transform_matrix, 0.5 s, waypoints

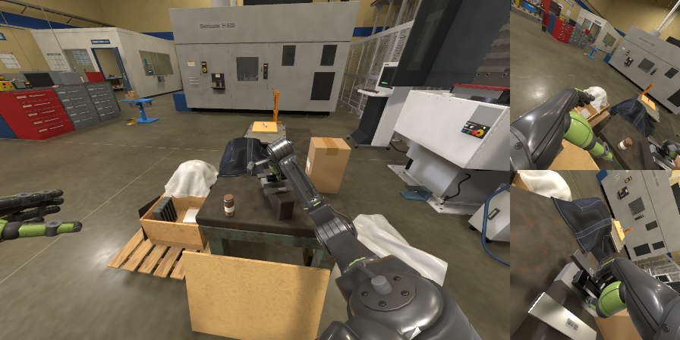R 527 -510 138, -7 -35 -93, 93 -37 7, 23, tips 15 28 123, 22 66 125, 4 67 125, -13 63 122, -28 64 109. L 459 75 334, 27 -88 -40, -96 -29 -2, 96, tips 15 12 123, 21 -106 124, 4 -106 125, -13 -107 122, -28 -104 102. Camera 94 -56 540, 68 -52 -51, -61 -79 0
right matrix: 0.373 0.925 -0.065 0.527 0.860 -0.372 -0.350 -0.510 -0.348 0.075 -0.935 0.138; gripper: 0.023; thumb: 0.015 0.028 0.123; index: 0.022 0.066 0.125; middle: 0.004 0.067 0.125; ring: -0.013 0.063 0.122; little: -0.028 0.064 0.109
left matrix: 0.099 -0.958 0.270 0.459 -0.388 -0.287 -0.876 0.075 0.916 -0.018 -0.400 0.334; gripper: 0.096; thumb: 0.015 0.012 0.123; index: 0.021 -0.106 0.124; middle: 0.004 -0.106 0.125; ring: -0.013 -0.107 0.122; little: -0.028 -0.104 0.102

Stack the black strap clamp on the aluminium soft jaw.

right matrix: 0.373 0.926 -0.066 0.527 0.860 -0.371 -0.350 -0.510 -0.348 0.074 -0.934 0.139; gripper: 0.030; thumb: 0.015 0.024 0.124; index: 0.021 0.071 0.125; middle: 0.004 0.071 0.126; ring: -0.013 0.068 0.122; little: -0.028 0.069 0.109
left matrix: 0.098 -0.958 0.271 0.459 -0.387 -0.287 -0.876 0.075 0.917 -0.019 -0.399 0.334
